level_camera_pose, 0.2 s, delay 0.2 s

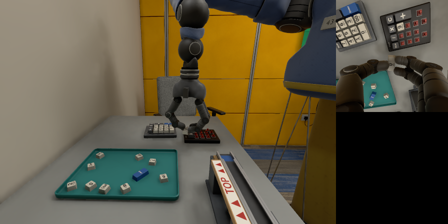R 66 220 515, -1 100 0, 94 1 -33, 11, tips 0 -18 159, 15 15 160, -15 15 161. Base. Camera 286, 0 29 96, 100 1 0
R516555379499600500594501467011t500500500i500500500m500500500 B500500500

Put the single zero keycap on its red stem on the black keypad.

R540557388500600500600500493000t500505497i500497498m500496498
